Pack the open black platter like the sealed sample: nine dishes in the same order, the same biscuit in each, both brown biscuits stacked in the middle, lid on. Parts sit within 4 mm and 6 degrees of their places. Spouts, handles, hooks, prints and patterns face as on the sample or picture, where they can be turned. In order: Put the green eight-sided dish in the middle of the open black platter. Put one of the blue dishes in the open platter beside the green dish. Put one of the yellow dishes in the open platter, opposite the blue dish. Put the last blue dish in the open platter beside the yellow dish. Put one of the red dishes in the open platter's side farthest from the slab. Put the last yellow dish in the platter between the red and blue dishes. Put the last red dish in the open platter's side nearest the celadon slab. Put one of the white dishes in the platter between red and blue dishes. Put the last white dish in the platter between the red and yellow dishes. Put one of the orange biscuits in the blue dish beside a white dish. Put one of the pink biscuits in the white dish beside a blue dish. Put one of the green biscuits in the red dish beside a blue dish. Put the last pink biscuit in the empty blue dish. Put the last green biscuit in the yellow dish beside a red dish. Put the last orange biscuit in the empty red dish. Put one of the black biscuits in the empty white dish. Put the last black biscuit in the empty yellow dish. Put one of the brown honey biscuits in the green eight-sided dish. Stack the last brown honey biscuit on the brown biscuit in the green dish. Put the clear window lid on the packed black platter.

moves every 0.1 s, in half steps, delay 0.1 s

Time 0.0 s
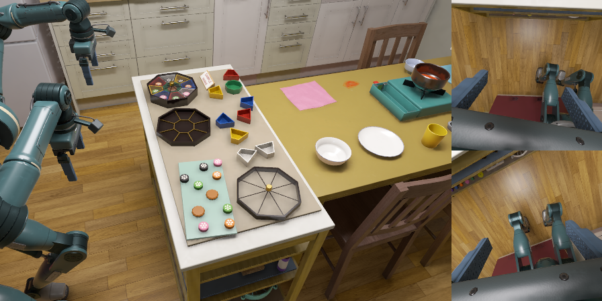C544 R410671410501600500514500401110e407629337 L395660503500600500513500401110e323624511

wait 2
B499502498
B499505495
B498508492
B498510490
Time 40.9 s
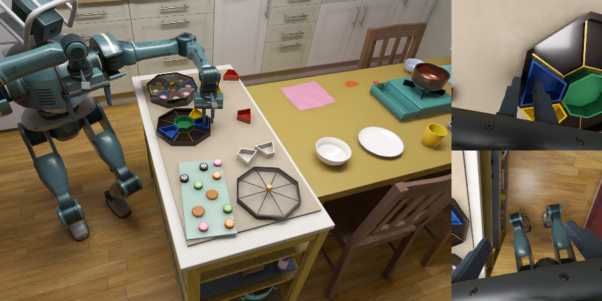C544 R402671467501600500422500437110e338629433 L494718521500600500400500495020e467673590

L510472503
L529484513500502500500
L557492524500504500500e499492497
L581498534500504500500e501492494
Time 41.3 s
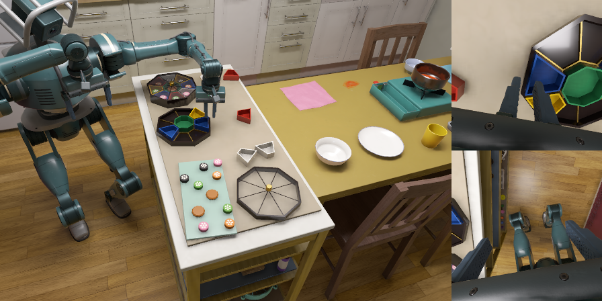C544 R402671467501600500422500437110e338629433 L498713523500600500400500496020e468672590

L598500541500506500500e505494485
L607504545501508498500
L609508546501506498500
L600512541501506498500
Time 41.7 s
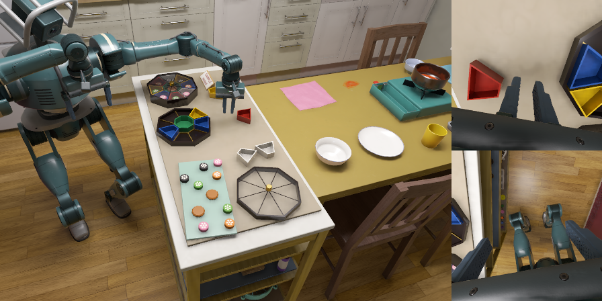C544 R402671467501600500422500437110e338629433 L517713530500600500400500500020e469671587

L588516535501506498500
L565516526501504498500
L540514518501502498500
L521508511
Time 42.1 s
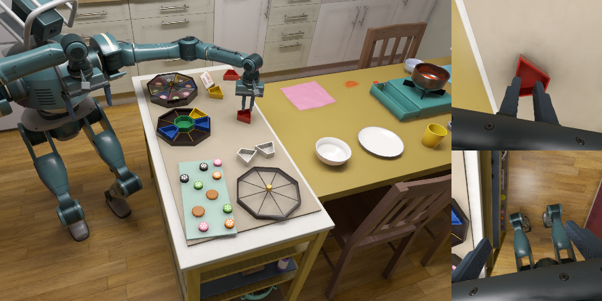C544 R403671467501600500422500437110e338629433 L536716538499600500400499504020e472671575

L510502503
hold
hold
hold
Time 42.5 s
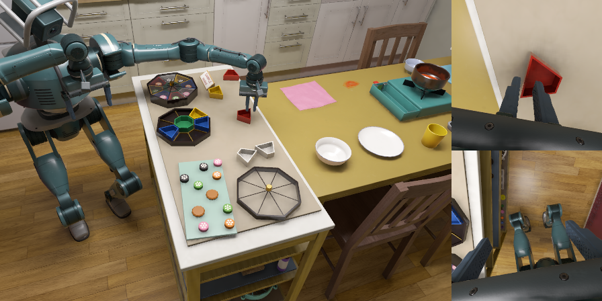C544 R402671467501600500422500437110e338629433 L538717539500600500400500504020e472671574

L500510500
L500520500
L500526500
L500526500
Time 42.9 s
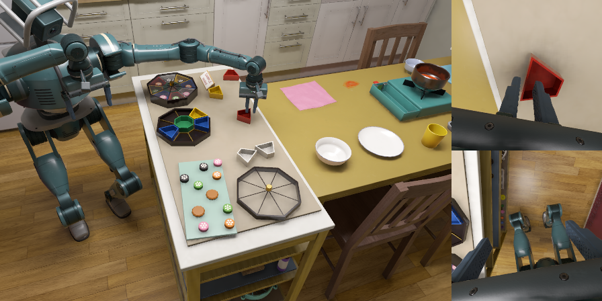C544 R402671467501600500422500437110e338629433 L538720539500600500400500504020e472672575

L500520500
L500514500
L501508498
hold
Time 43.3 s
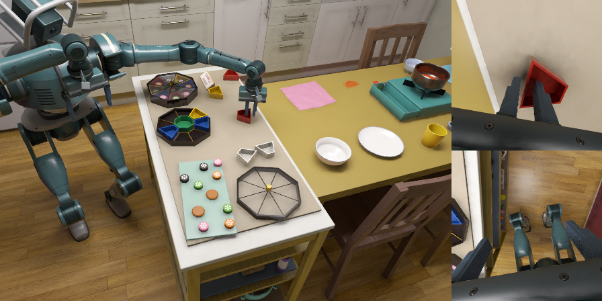C544 R402671467501600500422500437110e338629433 L538724539500600500400500504020e472674575

L500500500
L500500500500500500480
hold
L500500500
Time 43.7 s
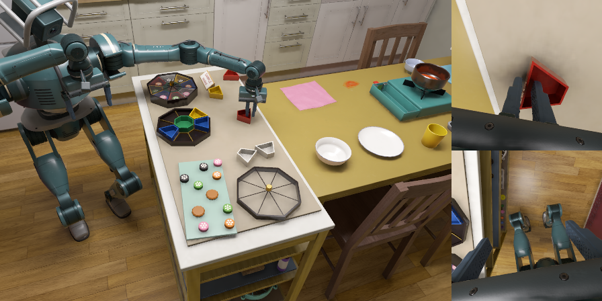C544 R402671467501600500422500437110e338629433 L538724539500600500400500504011e472674575

hold
hold
hold
L500488500
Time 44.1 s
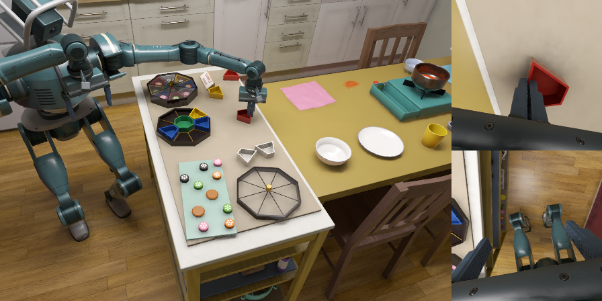C544 R402671467501600500422500437110e338629433 L538724539500600500400500504002e472674575

L500472500
L500456500
L500446500
L496448500500496500500
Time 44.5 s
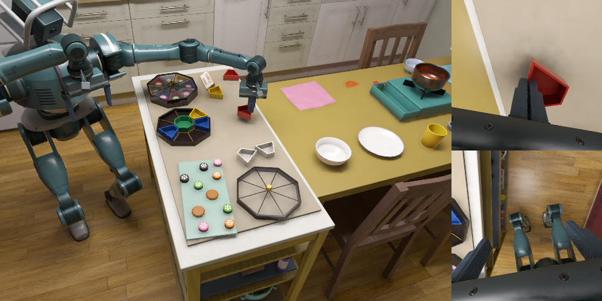C544 R402671467501600500422500437110e338629433 L538715539500600500400500504002e472671574

L485458499500490500500e495482513
L465476498500472500500e493490537
L445490499500454500500
L426498496499440502500
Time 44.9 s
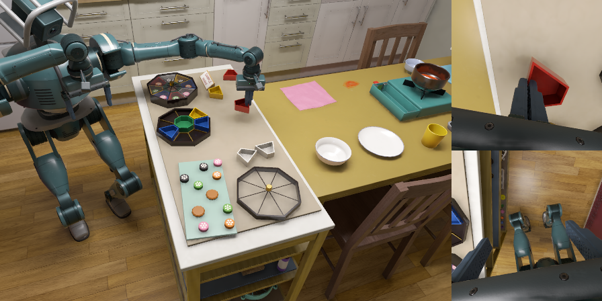C544 R402671467501600500422500437110e338629433 L533709539501600500401501489002e471669578

L414500497499432502500
L411500498499430502500
L410500497499426502500
L410500497499426502500
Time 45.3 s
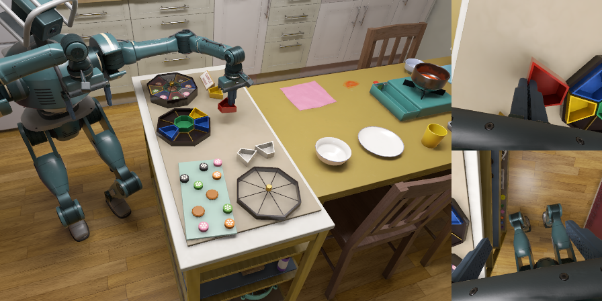C544 R402671467500600500422500437110e338629433 L512709538501600500423501437002e465671595

L411500495499428502500
L411502495499428502500
L411502495499428502500
L408502496497426501500
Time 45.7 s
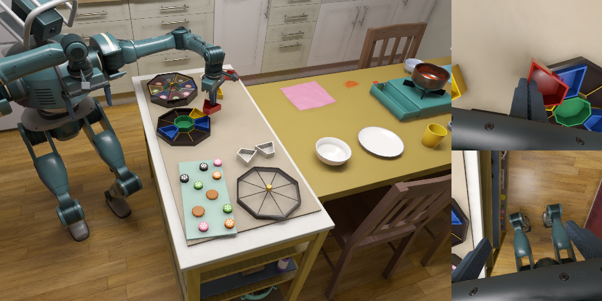C544 R402671467500600500422500437110e338629433 L493709538501600500466501406002e460672603

L410502497497426501500
L410504497499428502500
L411504495499428502500
L412504496499428502500
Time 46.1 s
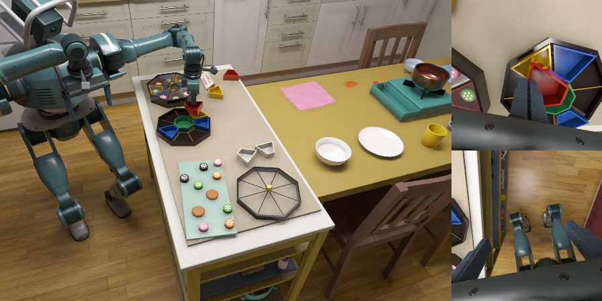C544 R402671467500600500422500437110e338629433 L476710537501600500513500401002e457672608

L415504495499430502500e496506509
L424502495499438502500e500506504
L434502498499446502500e501502503
L447500498499456502500
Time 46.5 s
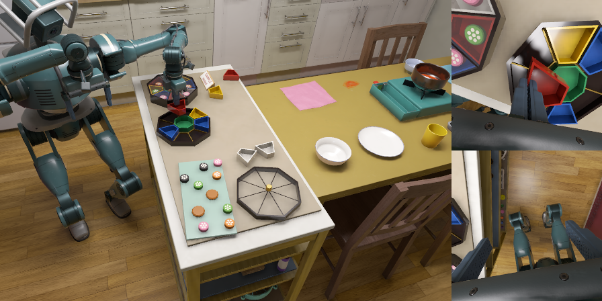C544 R402671467500600500422500437110e338629433 L459711536501600500558499418002e456673610

L462502499499468502500
L479504498499482502500
L489506499499490502500
L496510500
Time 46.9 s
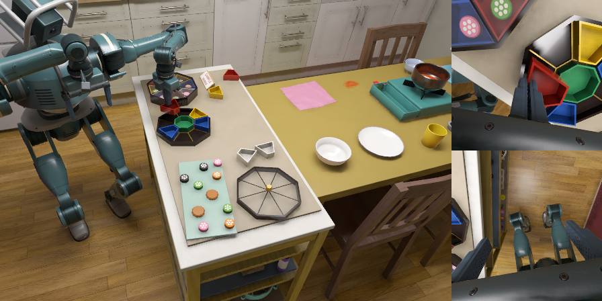C544 R402671467501600500422500437110e338629433 L451712536500600500574500432002e455673610

L498512499
L500508500
hold
hold
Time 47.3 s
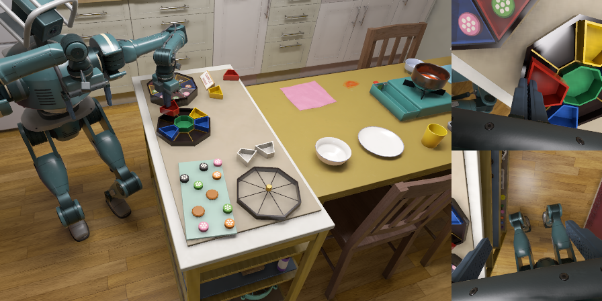C544 R402671467501600500422500437110e338629433 L451713536500600499574500433002e455673610

hold
L500504500
L500510500
L500516500503500499500
L500518500
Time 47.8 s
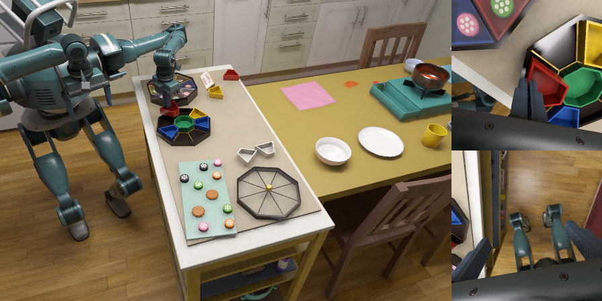C544 R402671467501600500422500437110e338629433 L451715536500600500574500433002e455673610

L500520500500500500500
L500522500
L499520502
L498516504
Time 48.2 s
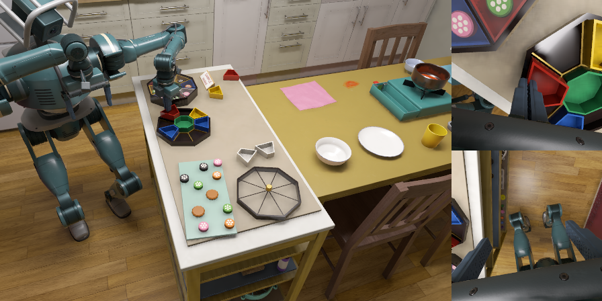C544 R402671467501600500422500437110e338629433 L451720536500600500574500433002e454673611

L499514502
L500512500
L500508500
L501506498
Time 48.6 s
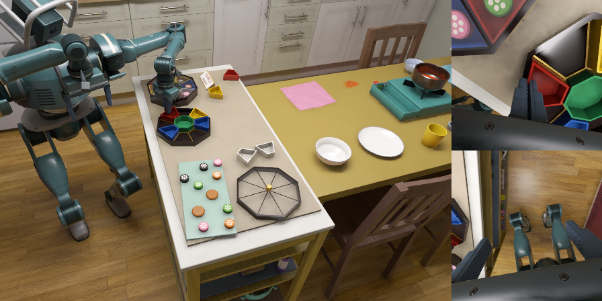C544 R402671467501600500422500437110e338629433 L451722537500600500574500433002e454673611

hold
L500502500
hold
hold
L500502500500500500518
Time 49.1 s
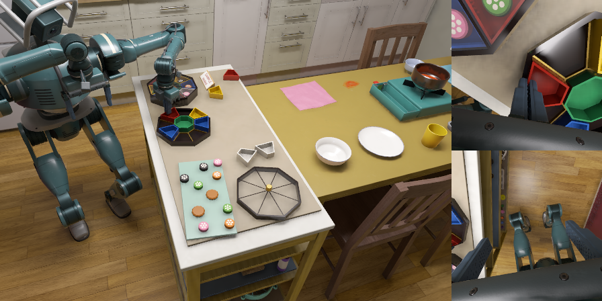C544 R402671467501600500422500437110e338629433 L451723536500600500574500433002e454673611

hold
hold
hold
hold
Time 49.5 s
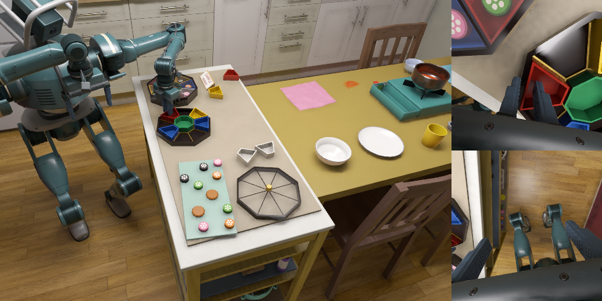C544 R402671467501600500422500437110e338629433 L451723536500600500574500433020e454673611

hold
L500494500
L500484500
L500472500
L500462500
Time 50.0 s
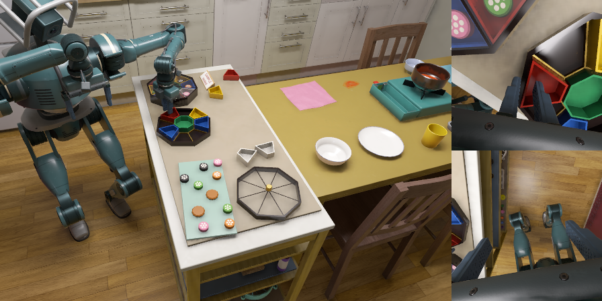C544 R402671467501600500422500437110e338629433 L451721536500600500574500433020e454673611

L504462502500498500500
L510470507500494500500
L530482524500486500500e485508517
Re500504500 L558494545500472500500e467512535
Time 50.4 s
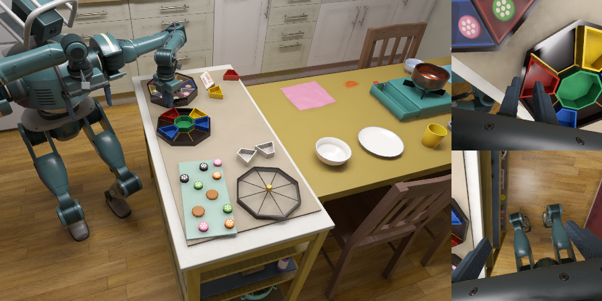C544 R402671467501600500422500437110e338629433 L453713538500600500576499435020e454673611

L581498566500460500500e453510544
L598500581500450500500e450506542
L606502587503446499500e461504532
L606504587503446499500e475502519
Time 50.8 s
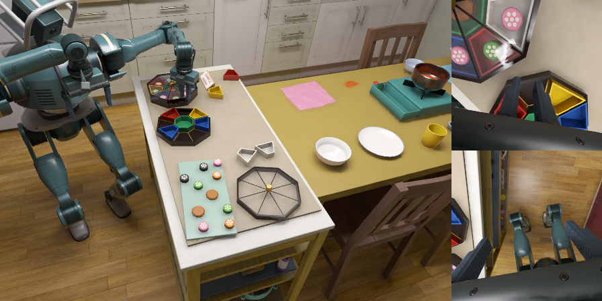C544 R402671467501600500422500437110e338629433 L474713555500600500594500467020e443675621

L608506588501446498500e482502513
L608510588501446498500e493502505
L600512582501450498500
L588514569501456498500
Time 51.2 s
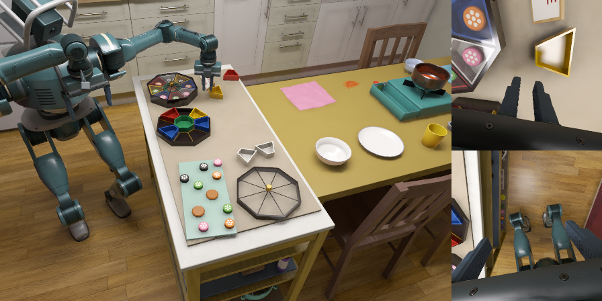C544 R402671467501600500422500437110e338629433 L496715573499600499600501506020e442675622

L566514551501468498500
L542510532501480498500
L521506515502490496500
L509502504
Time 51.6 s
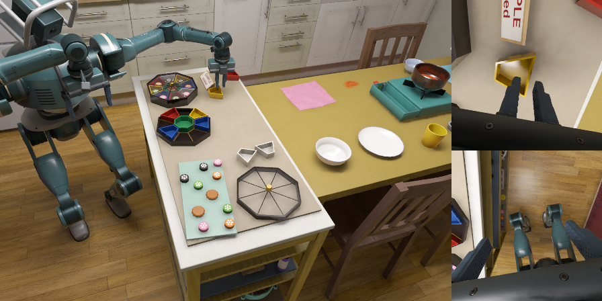C544 R402671467501600500422500437110e338629433 L506717581500600500597500523020e444674621

hold
L501500498500500500500
hold
L500500500
hold
L500504500
L498514499
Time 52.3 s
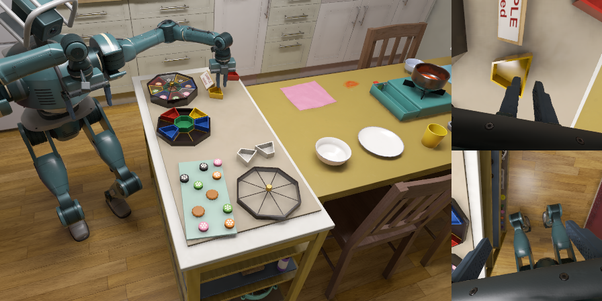C544 R402671467501600500422500437110e338629433 L506717581500600500597500523020e444674621

L497522501
L497524501
L500524500
L500520500
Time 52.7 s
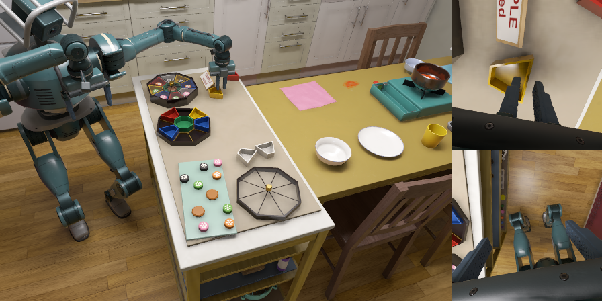C544 R402671467501600500422500437110e338629433 L506721581500600500597500523020e443674622

L500512500
hold
hold
L500500500500500500480
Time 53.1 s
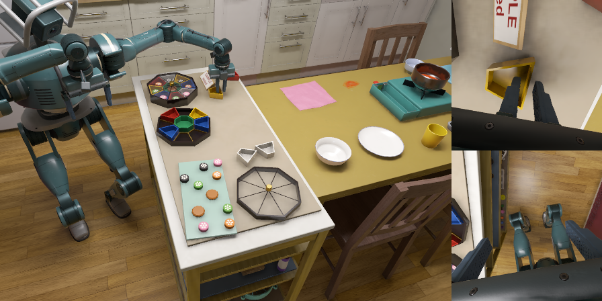C544 R402671467501600500422500437110e338629433 L506724581500600500597500523020e443674622

hold
hold
hold
hold
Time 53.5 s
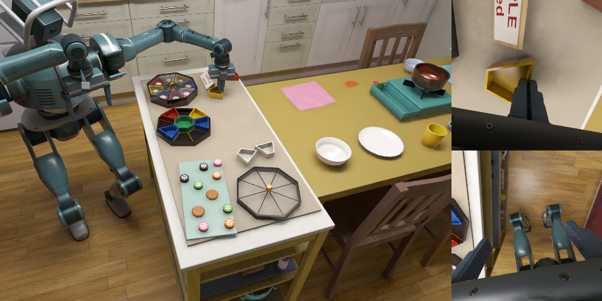C544 R402671467501600500422500437110e338629433 L506724581500600500597500523002e443674622

hold
L500488500
L500472500
L500456500
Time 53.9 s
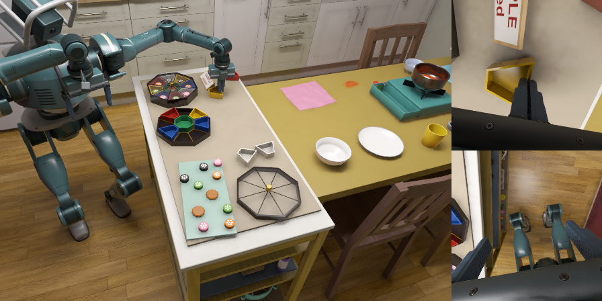C544 R402671467501600500422500437110e338629433 L506722581500600500597500523002e443674622

L501446498e509506491
L497448496500504500500
L491458491500512500500
L479476478502532501500
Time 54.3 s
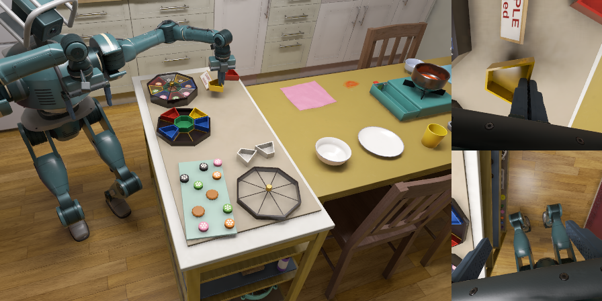C544 R402671467500600500422500437110e338629433 L505712581501600500598499521002e444675621

L468490466502552501500
L457498456500566500500
L451500451499576502500
L448500447499580502500
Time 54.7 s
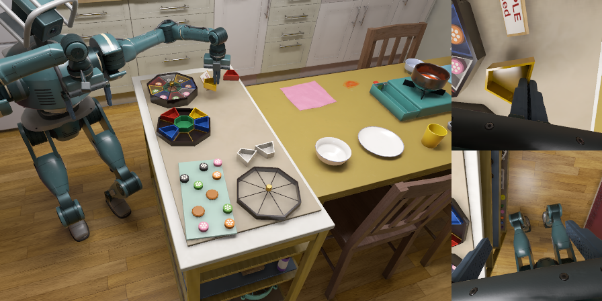C544 R403671467500600500422500437110e338629433 L499709574501600501599499488002e444674621

L449500445499580502500e503508495
L448500447499578502500
L448500447499580502500
L446500446500582500500
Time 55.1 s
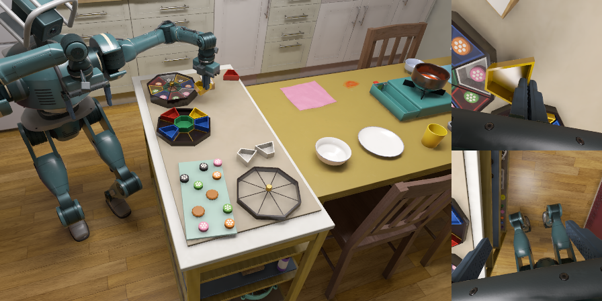C544 R403671467501600500422500437110e338629433 L487709562501600500569500428002e445675620

L448500447500578500500
L450500448499578502500
L449500445499580502500
L450502448500580500500
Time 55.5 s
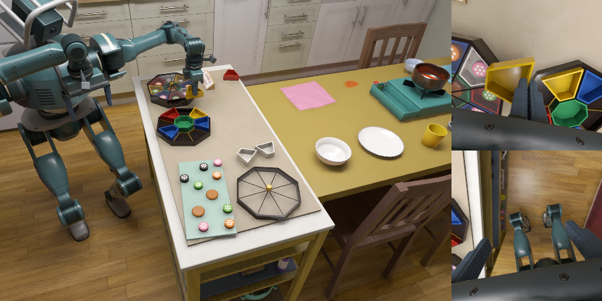C544 R402671467501600500422500437110e338629433 L477709551501600500523500403002e448674618

L448504447502580501500
L448506447501580503500
L448506447499580502500
L450506448499578502500
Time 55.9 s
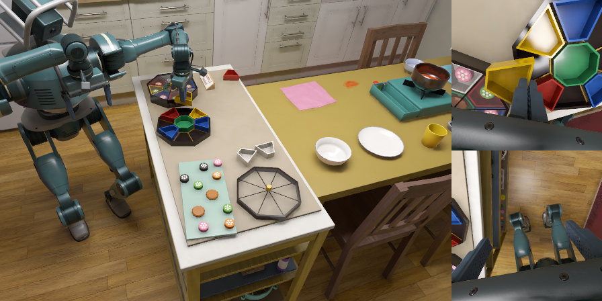C544 R402671467501600500422500437110e338629433 L466710540500600501463501407002e454673612

L448508447500580500500
L450508448500578500500
L449508450499576502500
L455508455499568502500e527492451
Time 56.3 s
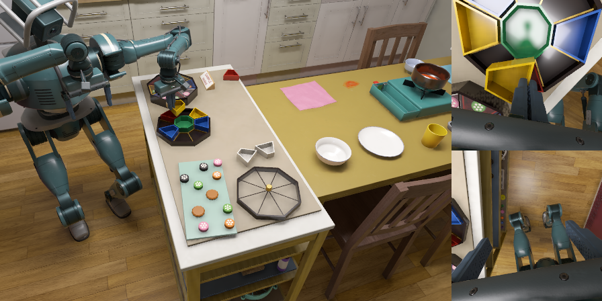C544 R402671467501600500422500437110e338629433 L454712527501600501414501449002e463672598

L462506461500560500500e523488454
L471504470500546500500
L478502478500532500500
L487502487499518502500
